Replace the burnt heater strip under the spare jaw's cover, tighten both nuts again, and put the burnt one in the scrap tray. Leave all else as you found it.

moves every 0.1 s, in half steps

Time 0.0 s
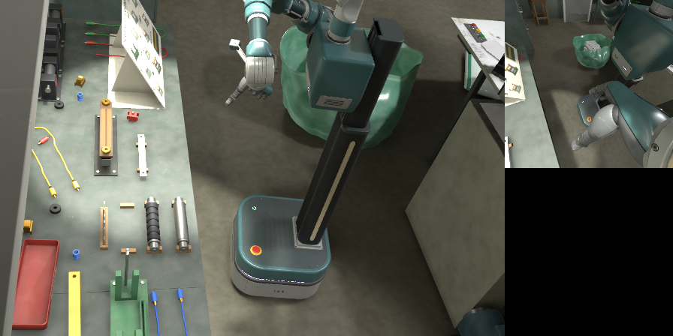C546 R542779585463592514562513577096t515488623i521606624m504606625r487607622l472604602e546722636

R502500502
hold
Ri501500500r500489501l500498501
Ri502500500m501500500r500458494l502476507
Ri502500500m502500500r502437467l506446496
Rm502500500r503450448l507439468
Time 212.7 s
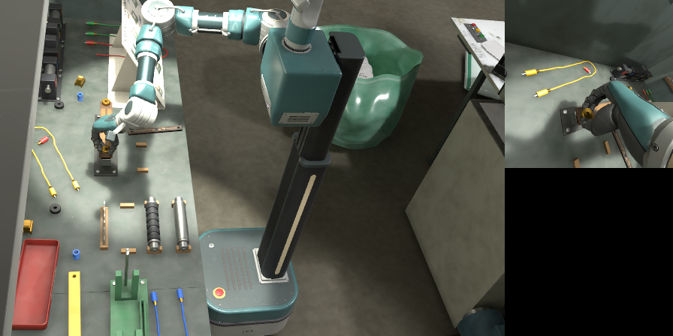C546 R449826559500600500419500559017t514530624i524561625m507564625r490543556l478542551e477754624

R502502500502622500500e506510408
R504502499502620500500e506472408
R502502500502620502500e509468418
R502500500502620502500e511488431
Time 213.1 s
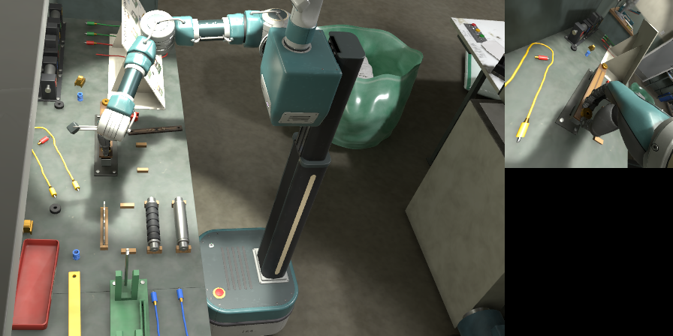C546 R448826559500600500489500599017t516530624i524561625m507564625r490543556l478542551e478752606

R502500500500620502500
R502500500500620502500
R504502499498622500500
R504502499498622500500
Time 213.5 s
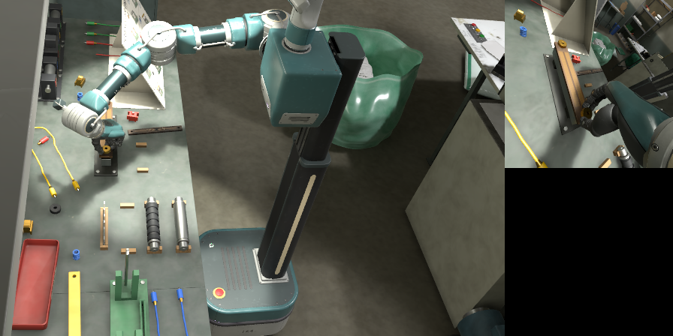C546 R448826560500600501567500575017t516531624i524562625m507564625r490543556l478542551e480756600

R504502499500620502500t502518495
R504502499500620502500
R504502499500620502500e492512588
R504504499498620502500
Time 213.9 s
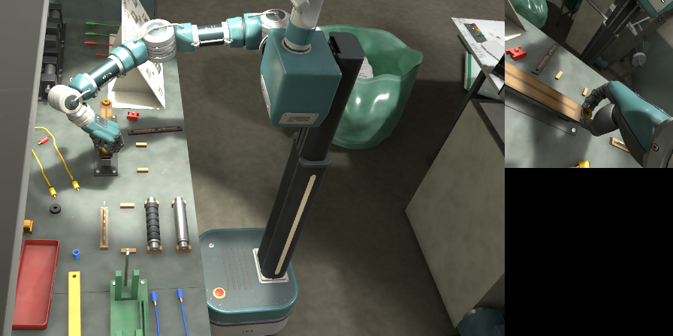C546 R449826560500600501600500501017t516530624i524562625m507564625r490543556l478542551e478760612

R504504499498620502500
R506504499498622502500
R506504497500622502500
R504504497500620502500
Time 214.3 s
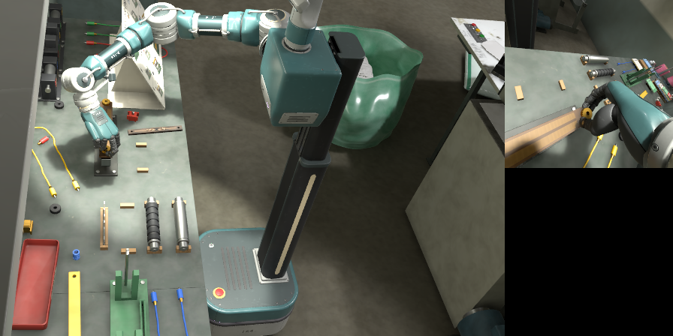C546 R449826560500600501568501427017t516530624i524561625m507563625r490543556l478542551e479761637

R504504497498616502500e522478600
R504504497498610502500t500519494e514440575
R504504499498578500500e507438543
R504504499498536500500
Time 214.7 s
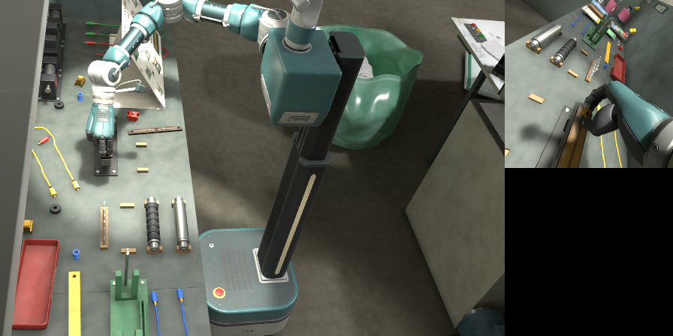C546 R449825560500600501504501400017t515530624i524561625m507563625r490543556l478542551e482752651

hold
R504504499500502500500
hold
hold
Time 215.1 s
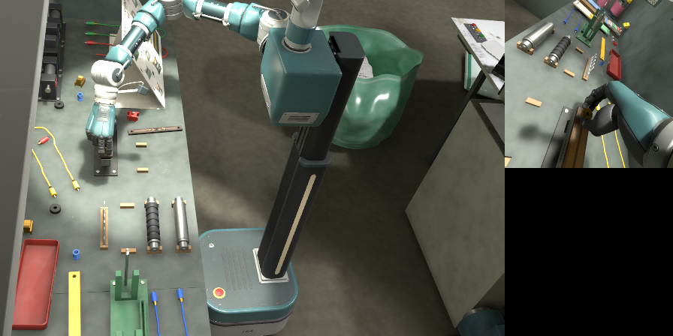C546 R449825560500600500499500400018t515529624i524561625m507563625r490543556l478542551e482751652

Rt501513496i499495498m500494498
R504502499t500503500i500499500m500499500
Rt500499500i500501500m500501500
R504502499500494500500t500499500i500502500m500502500
R502500502500472500500t500499500i500502500m500502500
R500498500500444500500t500498500i500503500m500502500
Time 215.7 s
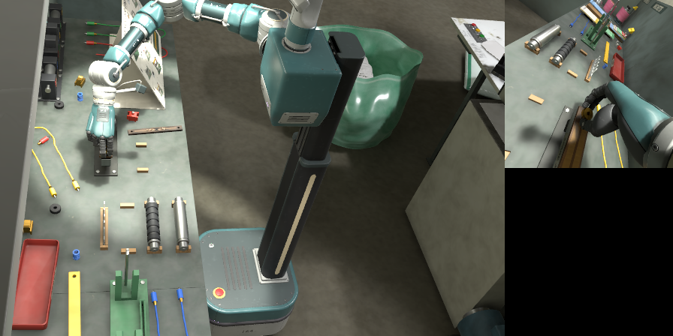C546 R449826560500600500511500401023t515527625i524563625m507566625r490543556l478542551e482752652

R500498500500414500500t500495500i500508500m500506500r500499502l500499501
R502498498500392498500i500508500m500506500r500500504l500498505
R501496496500382498500i500505500m500503500r500499504l500499504
R501496496500380498500r500498506l501498504
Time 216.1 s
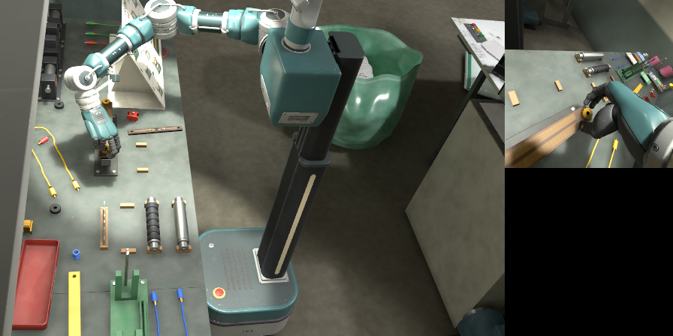C546 R449826560500600500575500434034t514523625i524571625m507571625r490542560l478540555e479759636

R500496498500380500500r500498505l501499504
R500498498500380500500r500499504l501499504
R500496498502380500500
R502496498502380500500r500500502
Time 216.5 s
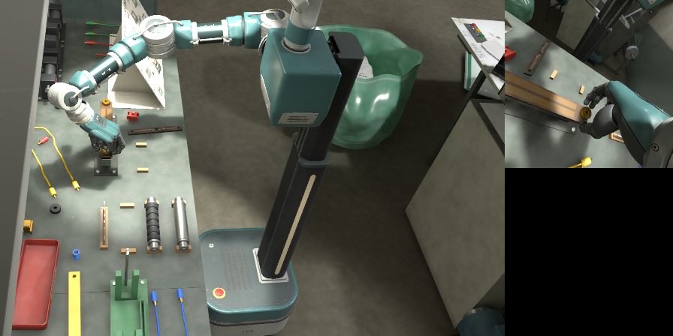C546 R449826559501600499600499501034t514522625i524571625m507571625r490540565l479539559e478758611

R502496498502380502500l500500501
R500498500502380502500
R500498500502380502500
R502498498502380500500
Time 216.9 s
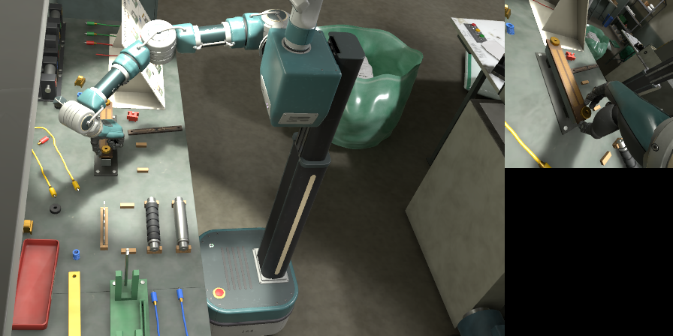C546 R449826559500600500558500582034t514522625i524571625m507571625r490540566l479539560e479755600

R502500498500380500500
R502498500500382500500
R502498502500382500500
R504500499500382498500e489464544
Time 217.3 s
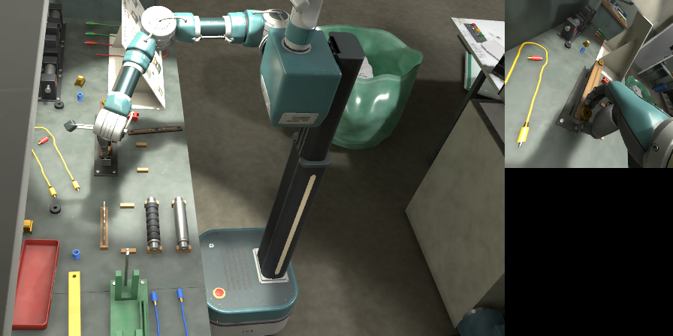C546 R449825559500600500488500599034t514522625i524571625m507571625r490540566l479539560e478746605

R504500499500382498500
R504500499500382500500
R504498499500382500500e495482580
R506500499500382498500
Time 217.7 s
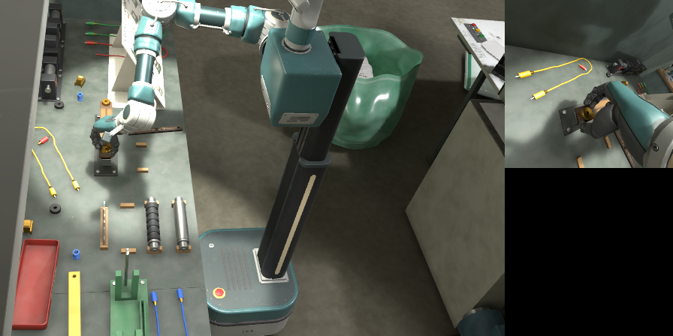C546 R449826559500600501413500549034t514522625i524571625m507571625r490540566l479539560e476739618

R504500501500382498500
R502500502500382500500
R502500500500382498500
R502500500500382498500
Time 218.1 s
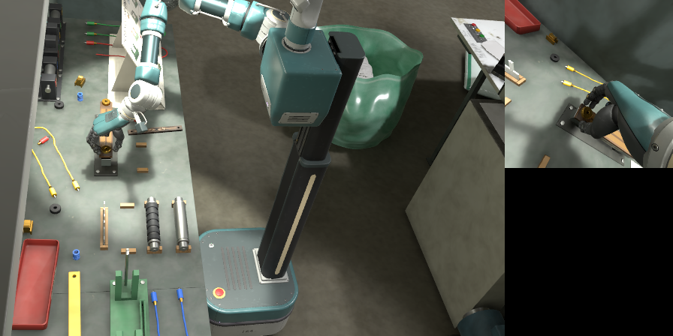C546 R449826559501600501405501468034t514522625i524571625m507571625r490540566l479539560e478735636

R502502500498388498500
R502504502498394498500
R498500500498426498500
R495496497498466500500
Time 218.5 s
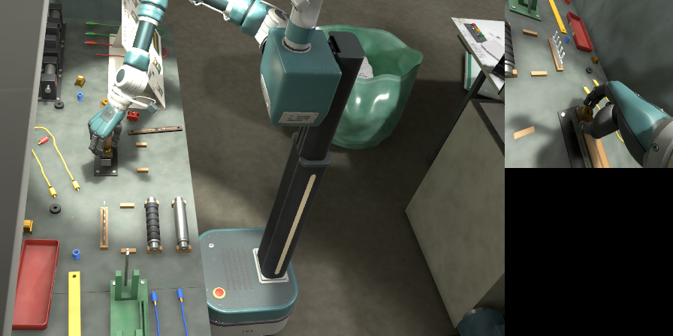C546 R450826560500600501440501420033t514522625i524571625m507571625r490540566l479539560e480727642

hold
hold
hold
Rt501505500i500497500m500496500
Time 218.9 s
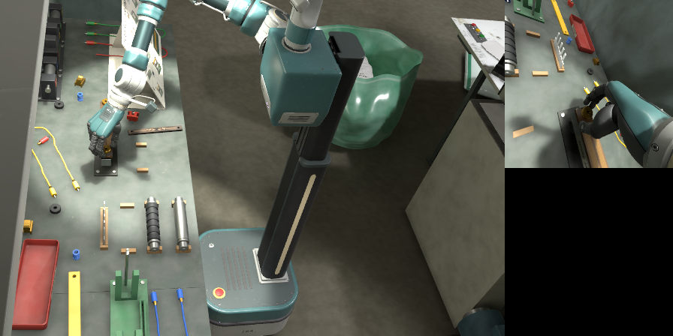C546 R449826560500600500442500418033t515522625i524571625m507571625r490540566l479539560e480726641

R502498500t501506500i500495500m500495500
Rt500506500m500495500
R502498500t500505500i500495500m500495500
Rt500505500i500495500m500499500
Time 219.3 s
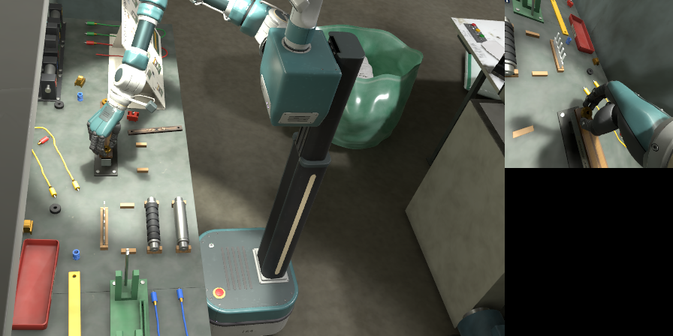C546 R449826560500600500442500418021t515529625i524565626m507566626r490540566l479539560e480726641

Rt500502500i500495500
Rt500505498i499498499m500497498r500500499
Rt501511496i499496498m499493497r500500497l500501498
R504500497500508500500t501514496i499495498m499492498l501500497e500518512
R504500497500532500500i499494498r500500497l501500497e500560538
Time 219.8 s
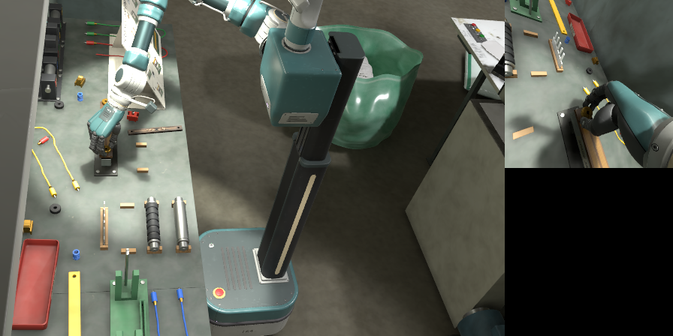C546 R449826560500600500439501421018t515531624i524564625m506564625r490540564l479539557e480727642

R504498497500564500500m500494498r500500497l501501497
R502498498500594500500t502514496r500500497l501500497
R501498496500610502500t502515495i499492498m500492497r500500497l500500498
R499498496500618502500t502517495i498491498m500491497r500500497l500500498
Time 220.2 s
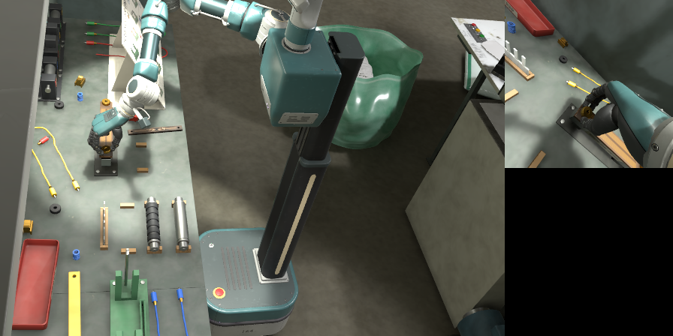C546 R449826560501600500406501465018t514531624i524564625m506565625r491540560l479539554e479740643

R499498496502620502500l500500498
R499498496502620502500t503518494r500501497l500501498
R500498498502620502500e492522398
R500496498502620502500
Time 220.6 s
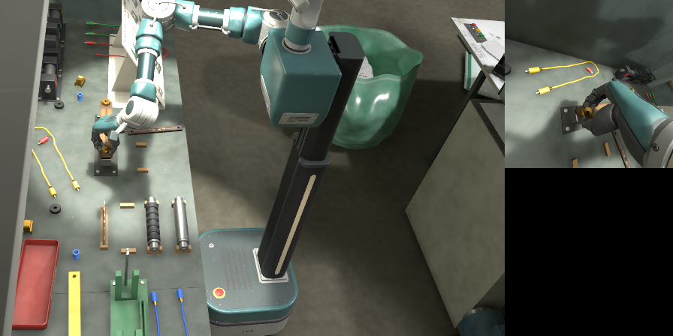C546 R449826559501600499416501555018t514531624i523563625m506564625r491541557l479540552e476747625

R500496498502620500500r499501499l500501499
R500498498502620500500
R500498500502618500500e511524429
R500498500502618500500r500502499e511506431
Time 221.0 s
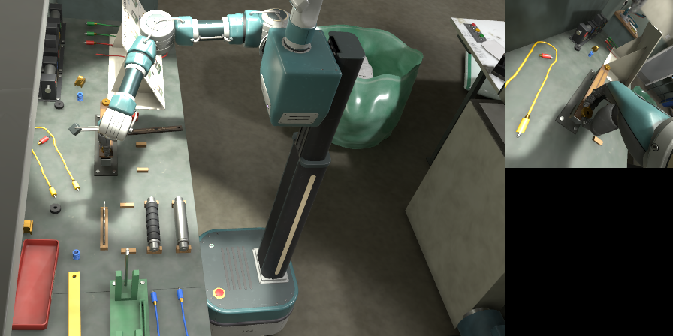C546 R449826559501600499474501597018t514531624i523563625m506564625r490542556l478541551e477753610

R500498502500620502500e508498438
R500496500500620502500
R500496500500618502500
R500498502500618500500
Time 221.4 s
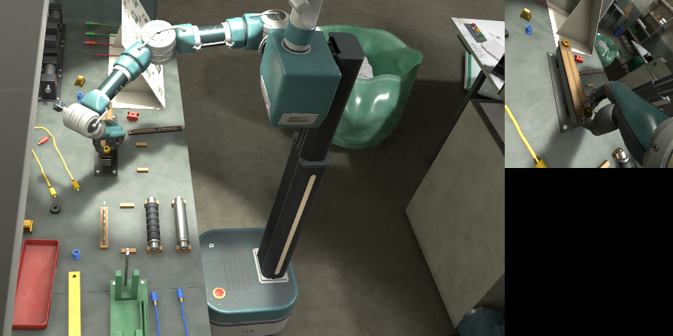C546 R448826559500600499554500584018t514531624i523564625m506565626r490543556l478541551e479755601

R502498502500618500500
R502498502500618502500
R502500502500618502500
R505500503500618502500t503515495i499492497
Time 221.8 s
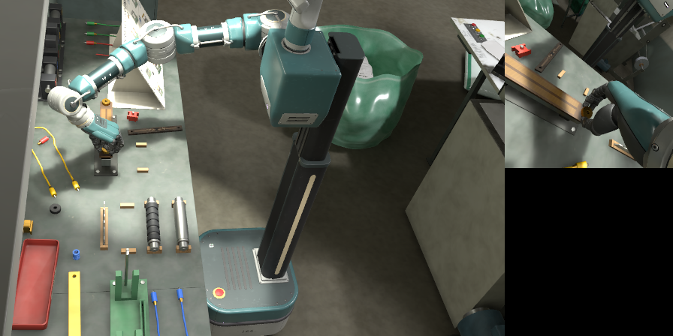C546 R448826560500600500599500517018t514532624i524564625m506565626r490543556l478541551e479760608

R504500501500620500500t503517495i499491497m500491496
R504500501500620500500
R504500501500620502500t504517494
R506500501500620502500e518496627
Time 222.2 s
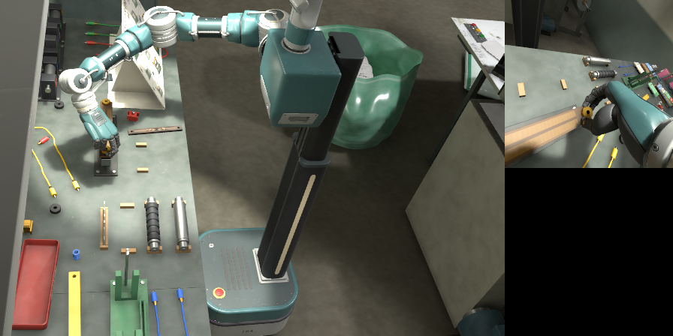C546 R448826560500600500571500430018t514531624i524563625m507564625r490543556l478541551e479763632

R506500501500618502500
R506500499500612502500
R506500499500602502500e513444569
R506500499498566502500
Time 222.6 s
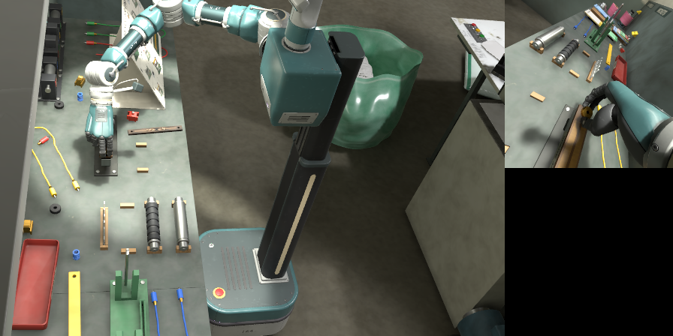C546 R449826560501600500511500401018t515531624i524563625m507564625r490543556l478541551e482757651

R506500499498528502500
hold
Rt503514496i498493498m499492497
hold
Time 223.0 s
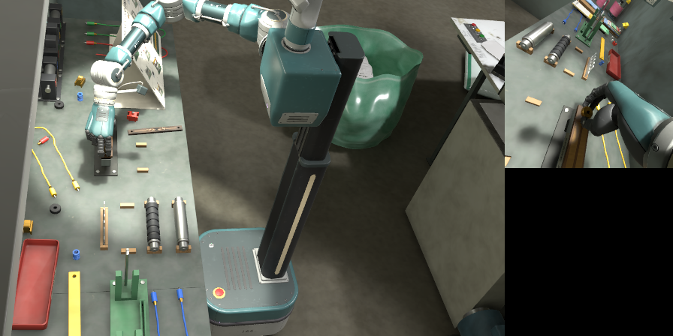C546 R449826560501600499499499400018t515531624i524564625m506565625r490543556l478541551e483754653

Rt502508498i499496499m500496499
R504498499t500501500i501499500m501500500
R504496499t500499500i501501500m501501500
Rt500499500i500502500m500501500
R504498499500488500500t500498500i500502500m500502500
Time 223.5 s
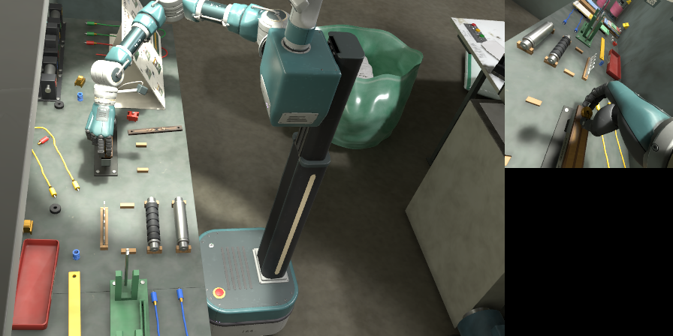C546 R449826560500600499499499400022t514529624i524565625m507567626r490543556l478541551e483753654

R502498500500462500500t500498500i500503500m500502500
R502498498500430500500t500495500i500504500m500505499r500499502l500499502
R500498498500404500500t501495500r500498506l500498505
R499498496500388500500m500502500r500499504l500499504
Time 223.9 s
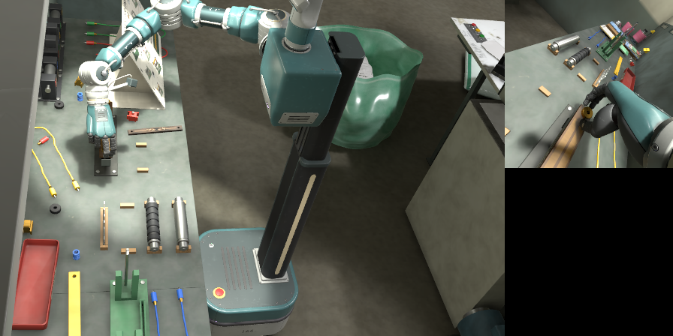C546 R449826561500600500540500409030t515525624i524570625m506571625r490542558l478540553e481758646

R499496496500380500500r500497504
R502498498500380500500t500499500i499501500m500499500r500498504l501500502
R502496498500380500500
R500498498500380500500l500500502
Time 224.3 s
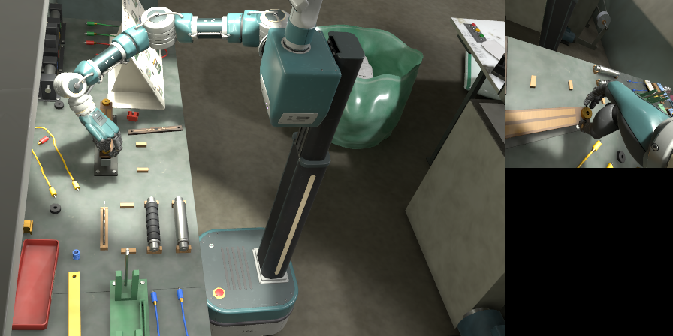C546 R448826560500600499595499468033t515523624i524571625m506571625r490540564l479540557e477760622

R500498498502380500500r500500502l500500502
R502498498502380502500
R502496498502380502500
R500496500500380502500r500501501l500500501
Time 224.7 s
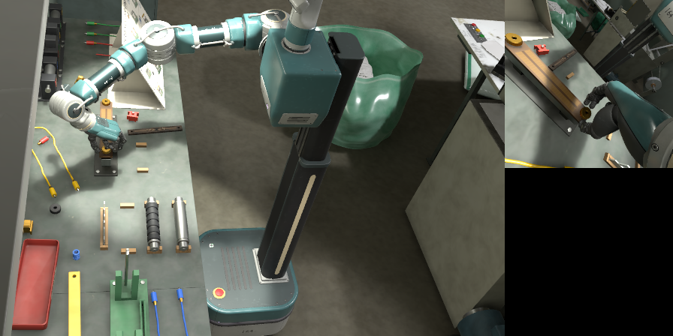C546 R448826560501600499587500549033t515523624i523571625m506571625r490540565l478540559e479757603

R500498500500380502500
R500498498500380502500e498458498
R502500498500382502500
R504500499500382502500
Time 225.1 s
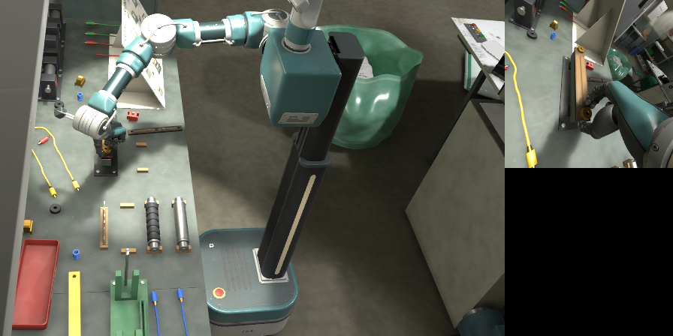C546 R448825559500600499522501598033t515523624i523571625m506571625r490540566l478540559e478750602

R504500499500382500500l501499500
R504498499500382500500
R504498499500382500500
R506500499500382500500e494476574
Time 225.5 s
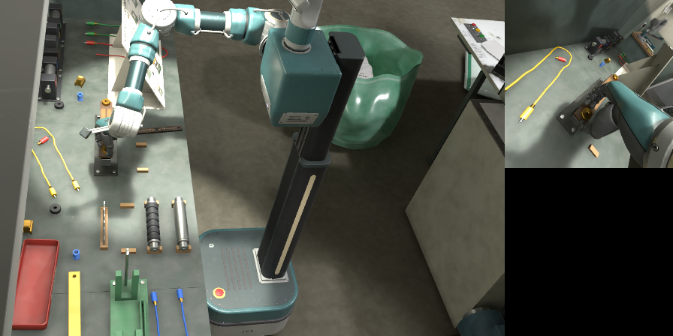C546 R448826559500600499442501582033t515523624i523571625m506571625r490540566l479539559e477740611

R504500499500382500500
R504500499500382500500
R504498499500382500500
R504500501500384500500
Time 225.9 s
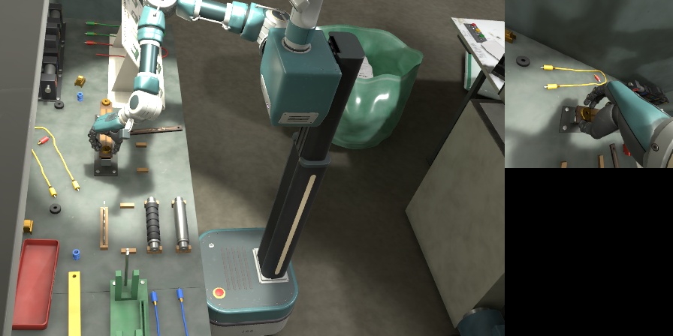C546 R449826560500600500401500512033t515523624i523571625m506571625r490540566l479539559e477735628

R502502502500386498500
R502502502500388498500e518500586
R502502500498392498500
R500502500498402498500
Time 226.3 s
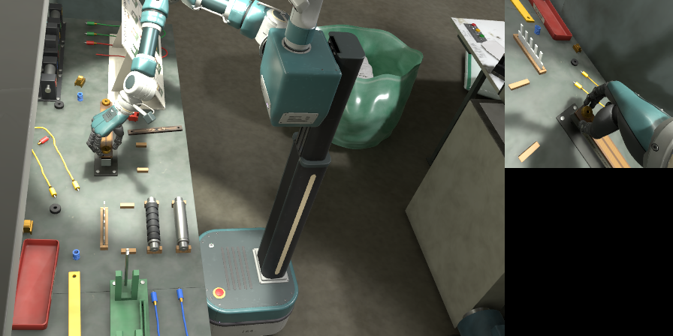C546 R450826560501600501422501438033t515523624i523571625m506571625r490540566l479539559e480732644

R496498499498438500500
R495496497498476502500
R502500498498496500500
hold
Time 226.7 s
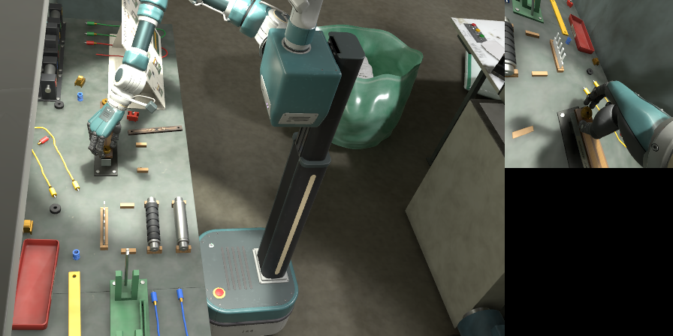C546 R449826560500600500442500418033t515523624i523571625m506571625r490540566l479539559e480727643

hold
hold
Rt500505500i500495500m500496500
hold
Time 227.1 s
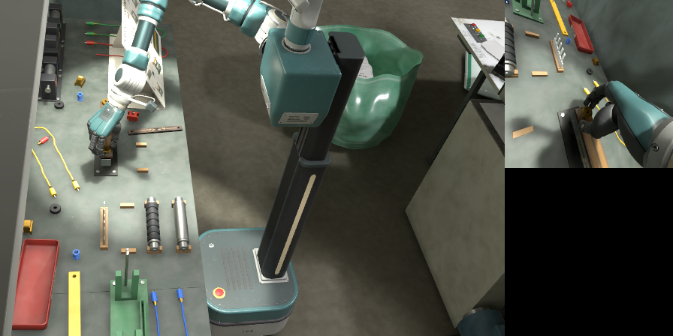C546 R449826560500600499442500419031t515524624i523570626m506570625r490540566l479539559e480727643

R502498498i500495500m500496500
Rt500504500i500495500m500496500
Rt500504500i500494500m500496500
Ri500499500m500496500
Rt500503499i500497499m500499500
R504500499t501510497i499494498m500496498r500500498l500501498
Rt501516495i499491497m499494497r500500497l500500497
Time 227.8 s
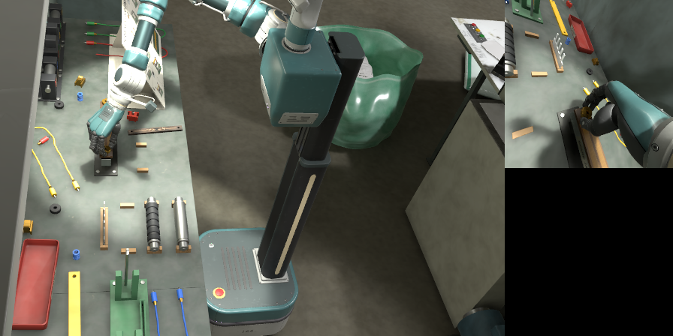C546 R449826560500600499442500419019t515530624i524564626m506564625r490540565l479539558e480727643

Rt501512497i499492498m500495498l501500497
R504500497500514500500t501512497i499492498m500494498r500500497l501500497e499530518
R504500497500540500500r500500497e500568538
R504500497500572500500l500500498
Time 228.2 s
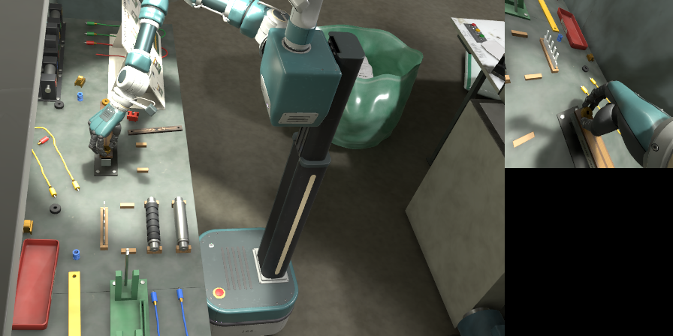C546 R449826560500600499433500426018t514530624i524563626m507564625r490540562l479539555e480733646

R502498498500598502500t503514496i498492498m499493498r500500497l500500498
R501498496502614502500t503516495i498491497m499492497l500500498
R501498496500620502500t503518495i498490497m499491497r500501497l500501498
R501498496500620502500m500492497
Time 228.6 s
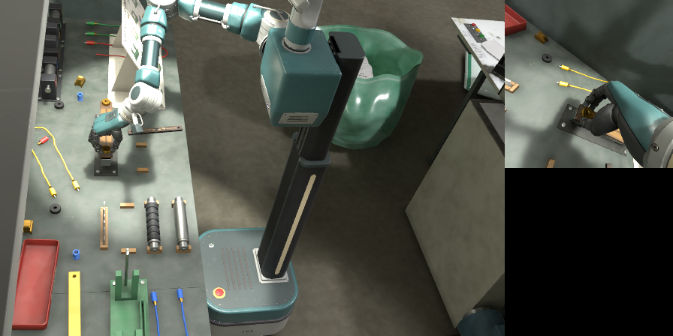C546 R449826560501600499400501491018t515530624i524563626m506564625r491540559l479540553e478744639

R501498496502620502500t503518494r499501498l500501499e487526395
R499498496502620502500l500501499
R499498496502620502500e499524407
R499498496502620500500r500501499l500501499
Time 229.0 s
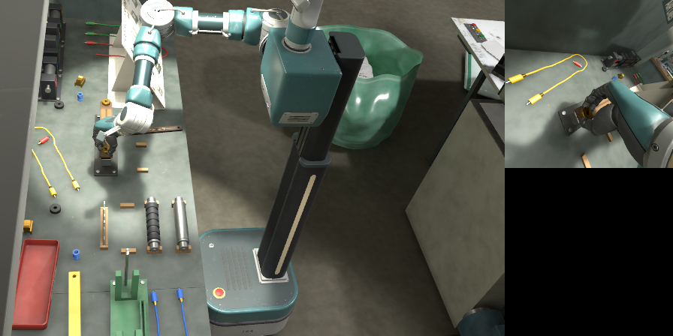C546 R449826559500600499434500575018t514530624i524563626m506564625r490541557l478541551e476750620

R500498498502620500500e509526420
R500498498502620500500e512504425
R500498498500620502500e511496429
R500498498500618502500e511500442
